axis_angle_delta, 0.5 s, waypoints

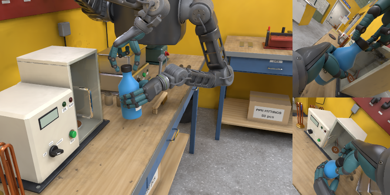R 453 63 1109, -1 0 -100, 32 -95 0, 44, tips 14 17 124, 24 75 126, 6 77 126, -10 42 58. L 452 53 1007, 31 -92 -25, -95 -32 1, 54, tips 16 -12 124, 20 -82 126, 4 -80 126, -13 -84 122. Base. Camera 1252 409 1373, -87 -30 -40, -32 95 -1

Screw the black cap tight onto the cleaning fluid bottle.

right position: 0.0 0.0 1.5; rotation: 0.01 -0.12 -0.99 0.8; gripper: 5.8; thumb: 0.0 -0.7 0.0; index: -0.1 0.8 0.0; middle: 0.0 0.6 0.0; ring: 0.0 -0.1 0.7
left position: 0.1 0.1 -0.3; rotation: 0.95 -0.09 0.29 0.1; gripper: 4.0; thumb: -0.2 -2.3 -0.3; index: 0.0 0.6 0.0; middle: 0.1 1.6 -0.5; ring: 0.1 0.6 0.0
base: 0.0 0.0 0.0
